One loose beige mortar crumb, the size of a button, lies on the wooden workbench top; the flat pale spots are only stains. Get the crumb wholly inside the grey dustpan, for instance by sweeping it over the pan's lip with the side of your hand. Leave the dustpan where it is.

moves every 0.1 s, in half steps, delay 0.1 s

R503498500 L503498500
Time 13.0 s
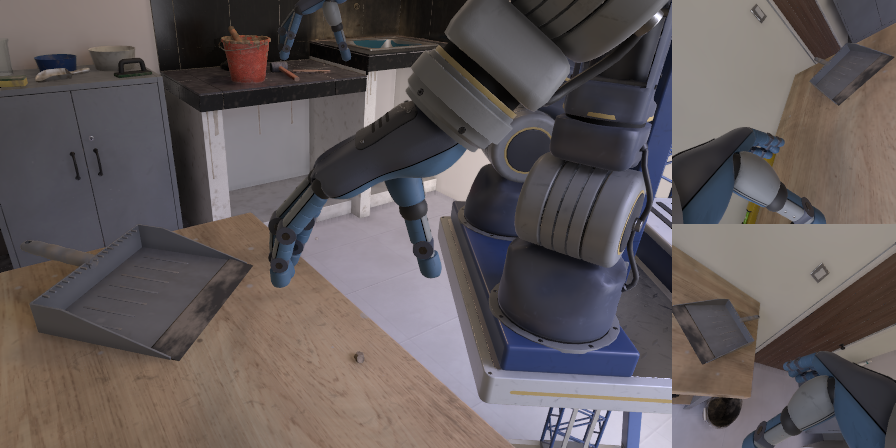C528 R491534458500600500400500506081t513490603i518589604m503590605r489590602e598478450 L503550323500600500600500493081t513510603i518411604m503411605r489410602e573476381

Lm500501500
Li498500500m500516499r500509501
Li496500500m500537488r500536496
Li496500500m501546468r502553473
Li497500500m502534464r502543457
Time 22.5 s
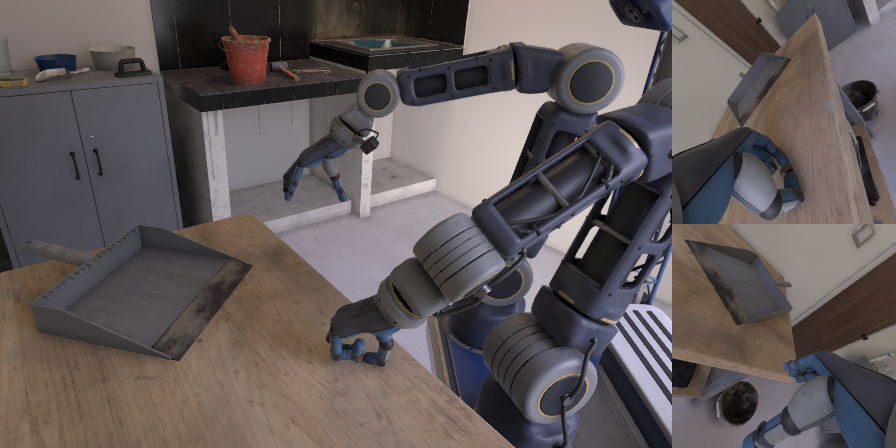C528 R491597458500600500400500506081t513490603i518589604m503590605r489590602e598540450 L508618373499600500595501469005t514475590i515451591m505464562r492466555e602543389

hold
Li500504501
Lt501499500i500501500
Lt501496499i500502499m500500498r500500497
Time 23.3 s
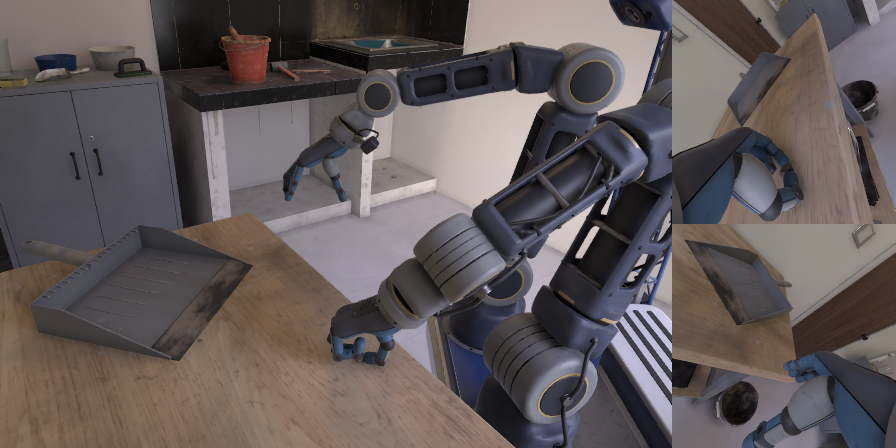C528 R492597458500600500400500506081t513490603i518589604m503590605r489590602e598540450 L508618373499600500595501468004t514474590i516452590m505464559r492466553e603543389

Lm500500497r500500498
hold
L501502501m500500498r500500498
L501496501
L499486501
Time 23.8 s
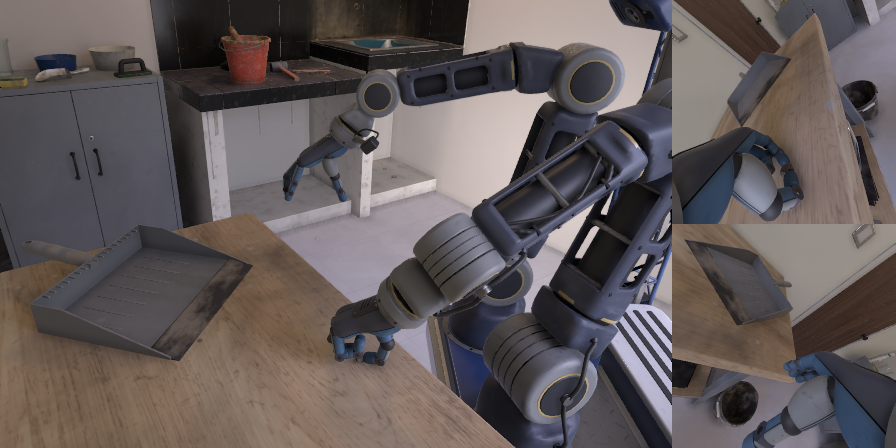C528 R491597458500600500400500506081t513490603i518589604m503590605r489590602e598540450 L508618373500600500595500468003t514474590i516452591m505463556r492466550e602543389

L492474500i500503499m500499499r500499499
L477472500
L462476501r500499499
L449480502t500499499i500502499
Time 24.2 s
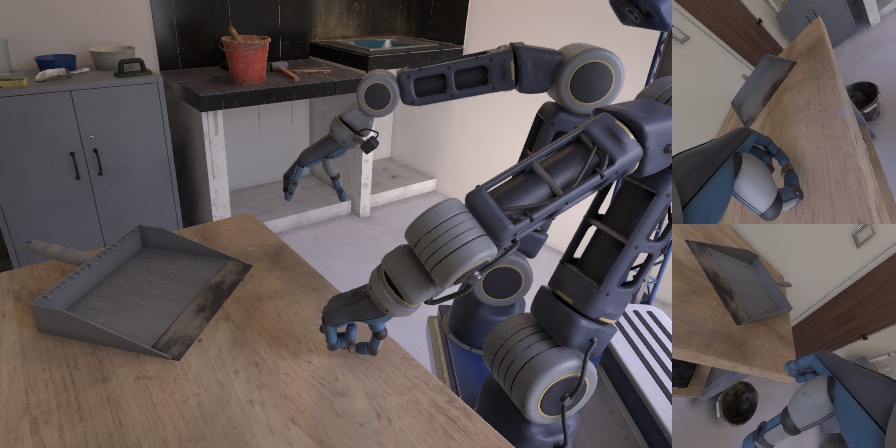C528 R491597458500600500400500506081t513490603i518589604m503590605r489590602e598540450 L504613373500600500595500468004t515474590i516452591m505463555r492465549e601543389

L441482502m500500501r500500501
L441484502
L449486502
L466490500
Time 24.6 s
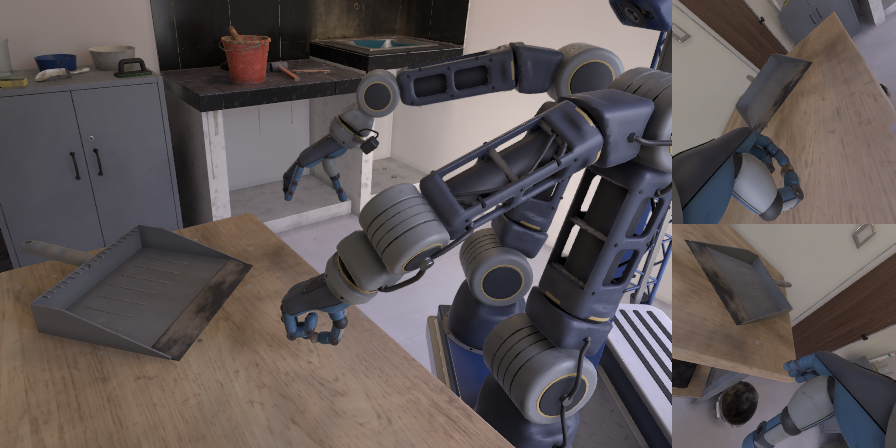C528 R491597458500600500400500506081t513490603i518589604m503590605r489590602e598540450 L492610373500600500595500468004t515474590i516452591m505463555r492465549e590540386

L486494500
hold
hold
hold
L491486506500502500500
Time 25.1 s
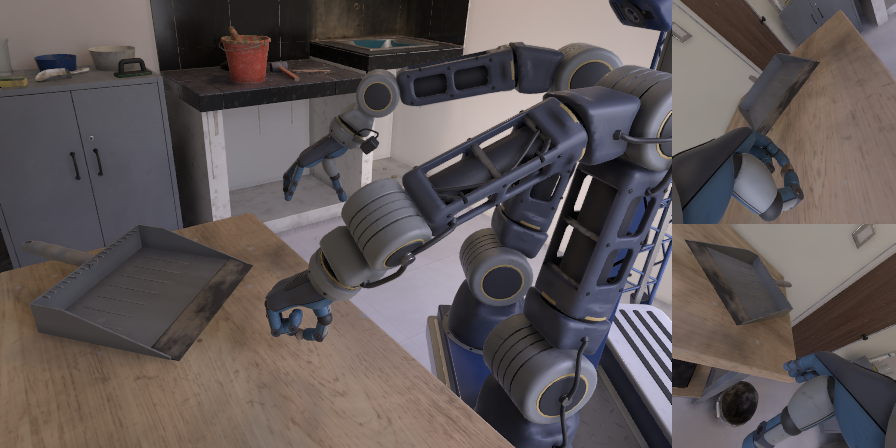C528 R491597458500600500400500506081t513490603i518589604m503590605r489590602e598540450 L488609373500600500595500468004t515474590i516452591m505463555r492465549e586539385

L479474513500504500500
L463470519500504500500
L450470526500504500500
L433470535500506500500
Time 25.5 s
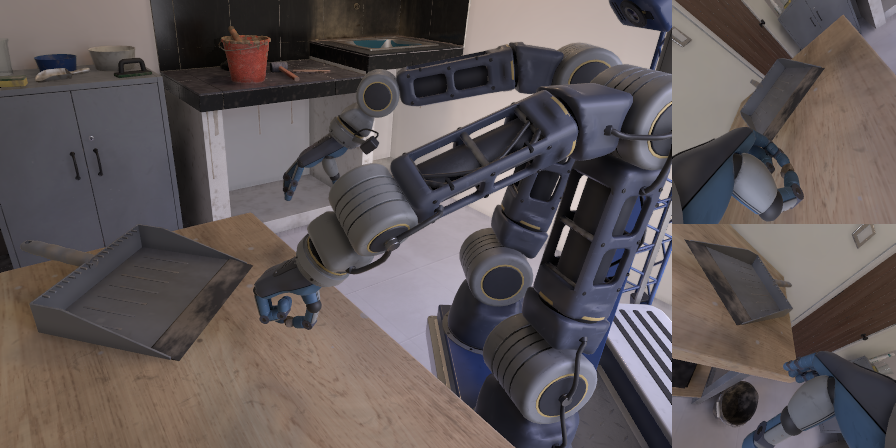C528 R491597458500600500400500506081t513490603i518589604m503590605r489590602e598540450 L484605376500600500594500466004t515474590i516452591m505463555r492465549e583539385

R501498501 L422472540500506500500
L416478543500506500500
L415484544500506503500
L413490546500506503500
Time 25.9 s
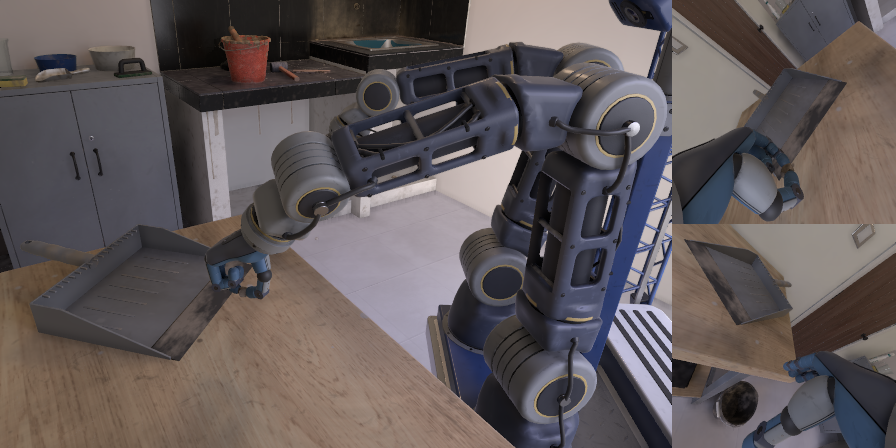C528 R491597458500600500400500506081t513490603i518589604m503590605r489590602e597540450 L467599384501600500593499462004t515474590i516452591m505463555r492465549e569538382

L413494546501506501500
L413502546500508500500
L416510543500506500500
L426524539501506501500t500498499
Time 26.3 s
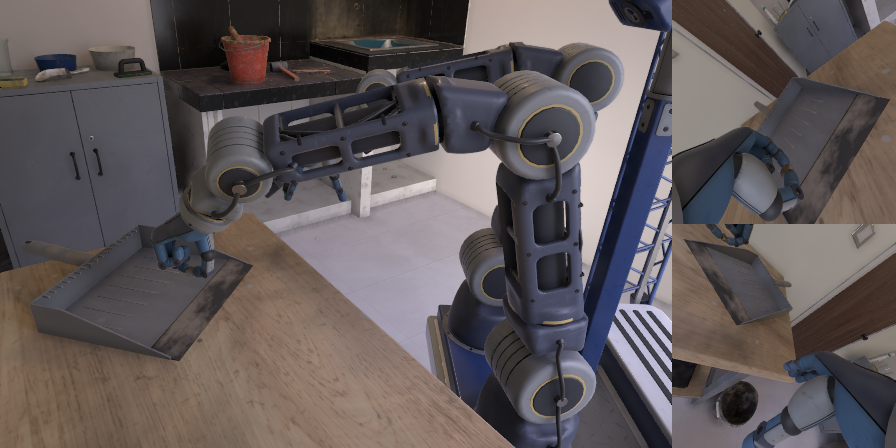C528 R491597458500600500400500506081t513490603i518589604m503590605r489590602e598540450 L448598393500600500591500458004t515474590i516452591m505463555r492465549e551541381

L439536532500506503500t500497499i501504499
L457544522499506501500
L477548514500504500500
L491546506501502501500
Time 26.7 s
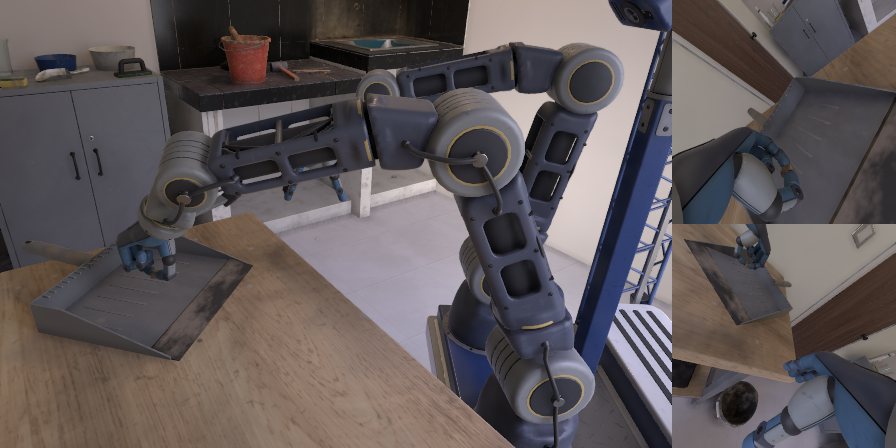C528 R491597458500600500400500506081t513490603i518589604m503590605r489590602e598540450 L434606401500600500589500454004t514474590i516453591m505463555r492465549e536546381

L499540501501502501500t500496498r500500499
L500528500
L501518499
L503508500
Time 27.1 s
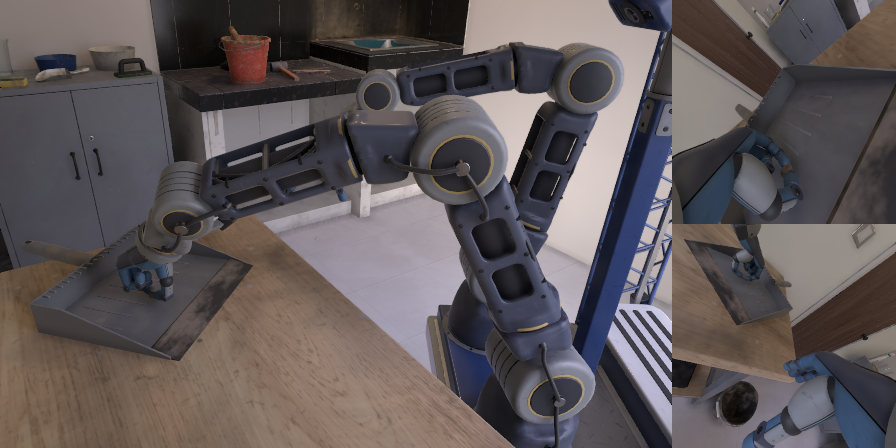C528 R491597458500600500400500506081t513490603i518589604m503590605r489590602e598540450 L433615402500600500588500452004t514474590i516453592m505463555r492465549e533548381

L503502500
hold
hold
Lt501497499i500503499
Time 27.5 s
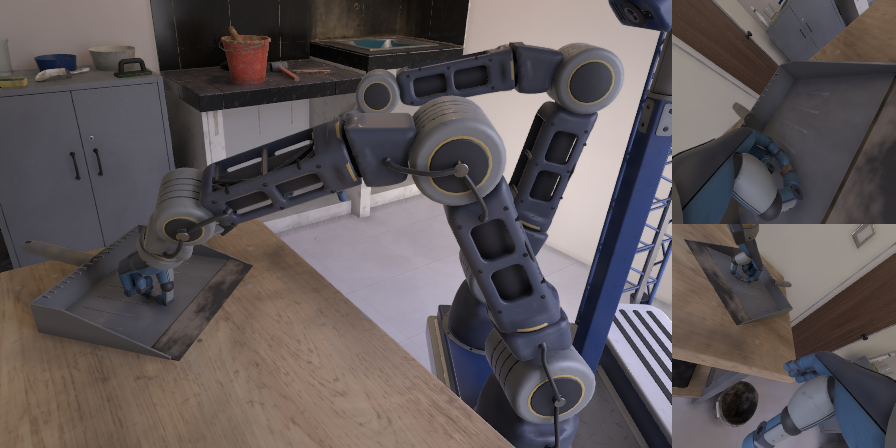C528 R491597458500600500400500506081t513490603i518589604m503590605r489590602e598540450 L433616401500600500588500452004t514474590i516453592m505463555r492465548e532548380

Lt500499500i500501500
Lt500501500i500499500
Lt500503500i500497500
Lt500506501i500495500
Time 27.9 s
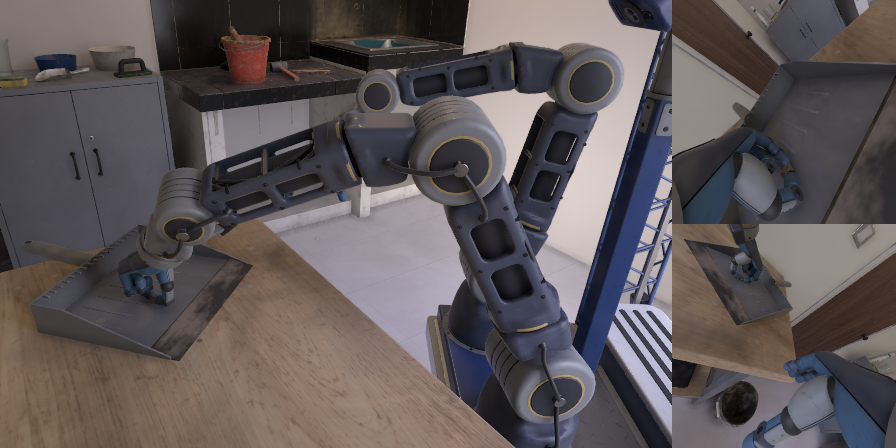C528 R491597458500600500400500506081t513490603i518589604m503590605r489590602e598540450 L433616401500600500588500452005t514475591i516452592m505463555r492465548e532548380

Lt500506501i499491500m500501503r500501503
Lt500502500m500501504r500501505
Lm500500505
L501496499t500503499i498494499m500500504r500500504
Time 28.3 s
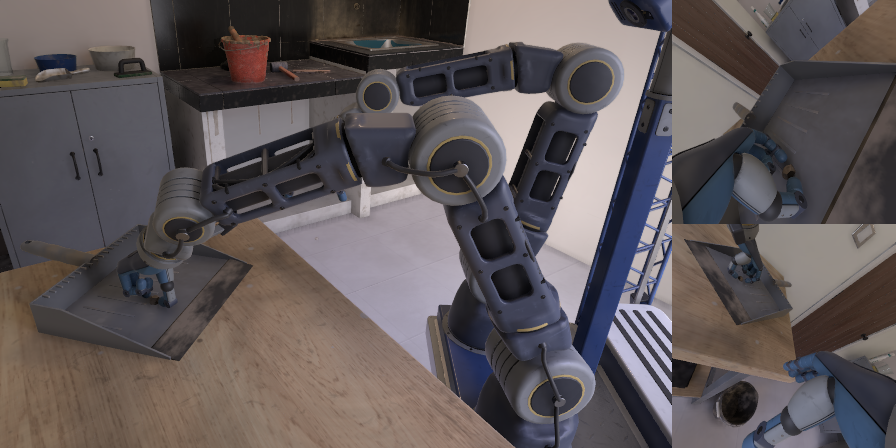C528 R491597458500600500400500506081t513490603i518589604m503590605r489590602e598540450 L433616401500600500588500452014t514480591i515443592m505464559r492466552e532548380

L503484500t500505500i499493499
L503470500t500505500i499495500
L506454500
L507438499t500504500i499495500
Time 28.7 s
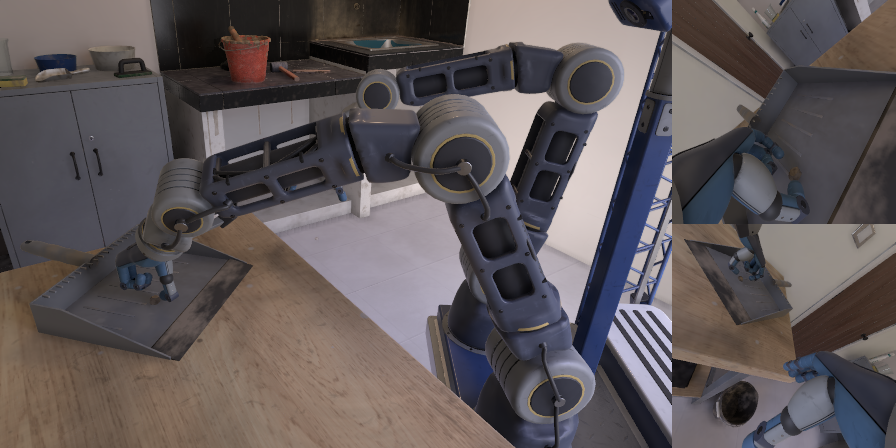C528 R491597458500600500400500506081t513490603i518589604m503590605r489590602e598540450 L433612401500600500588500452022t513485591i514437591m505463562r492466555e533547381

L516424499t499511506i499490506
L525416497
L535416496i500493505
L541424493t500504502
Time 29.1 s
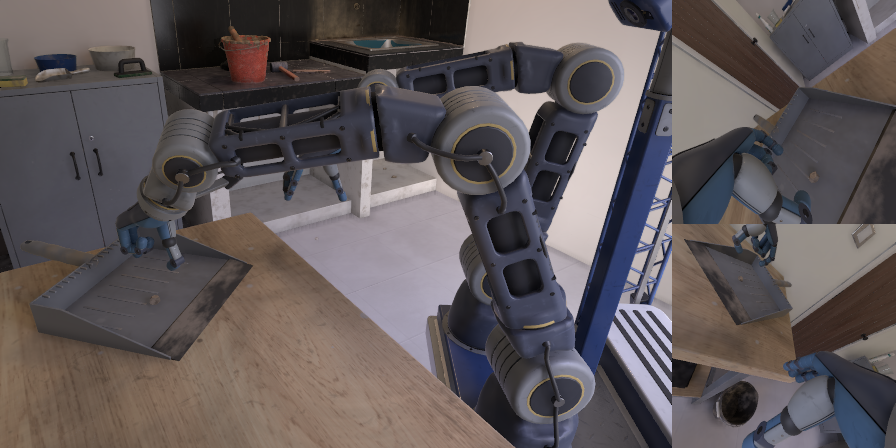C528 R491597458500600500400500506081t513490603i518589604m503590605r489590602e598540450 L437596401500600500588501452037t513495596i513427597m505463562r492466555e538545381

L547438493i500498501
L550450493
L545462495
L537474495
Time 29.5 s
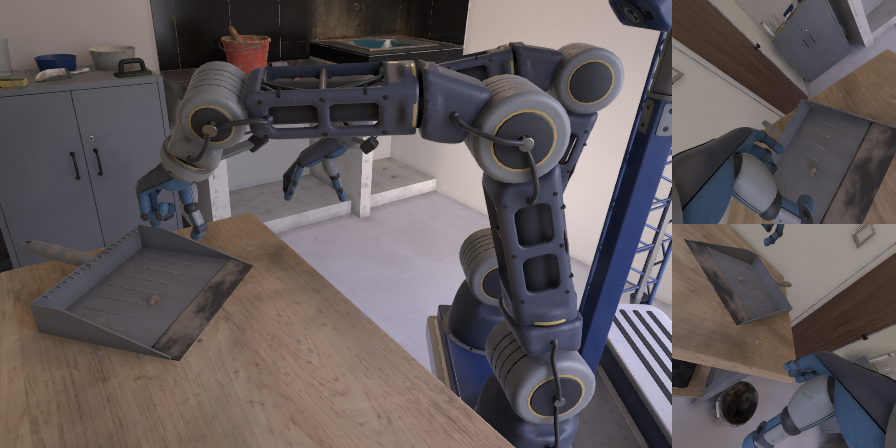C528 R491597458500600500400500506081t513490603i518589604m503590605r489590602e598540450 L446583400499600500588501452041t513497598i513424598m505463562r492466555e548542382

L524486496
hold
hold
hold
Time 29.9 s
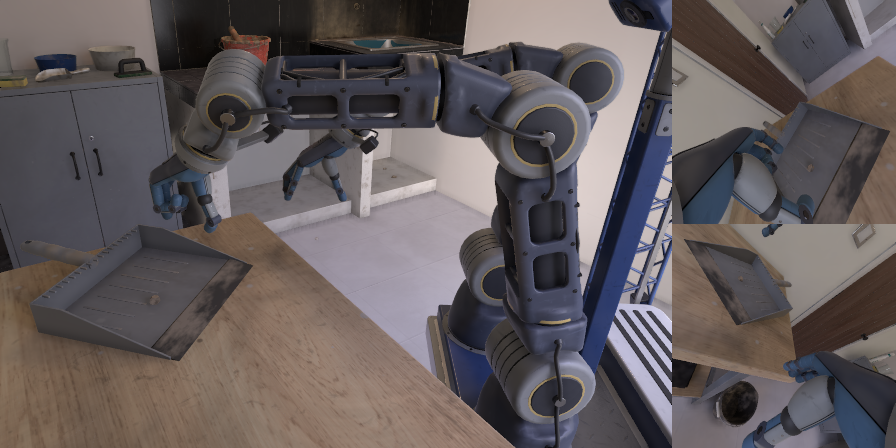C528 R491597458500600500400500506081t513490603i518589604m503590605r489590602e597540450 L450581399500600500588501452041t513497598i513424598m505463562r492466555e553540382

hold
hold
hold
hold
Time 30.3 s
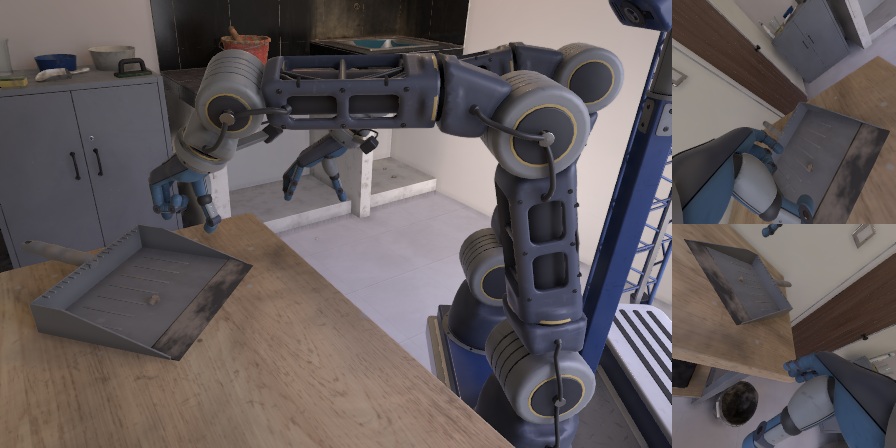C528 R491597458500600500400500506081t513490603i518589604m503590605r489590602e597540450 L450581399500600500588500452041t513497598i513424598m505463562r492466555e552540382

hold
hold
hold
hold
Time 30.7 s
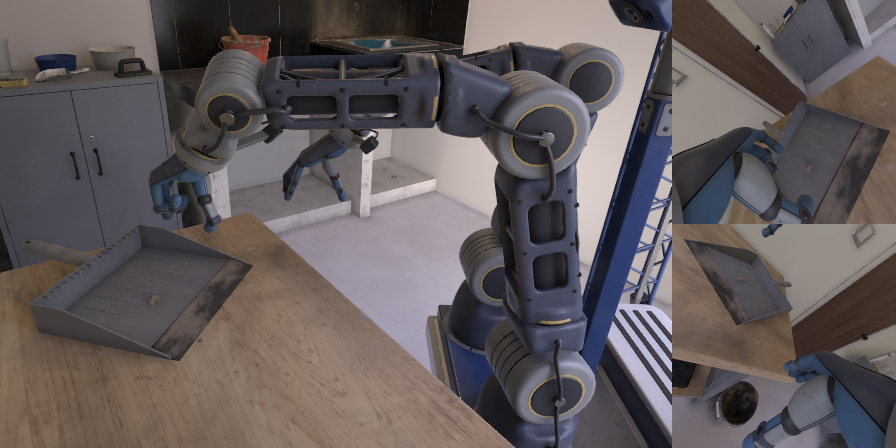C528 R491597458500600500400500506081t513490603i518589604m503590605r489590602e597540450 L450581399500600500588500452041t513497598i513424598m505463562r492466555e552541382

done
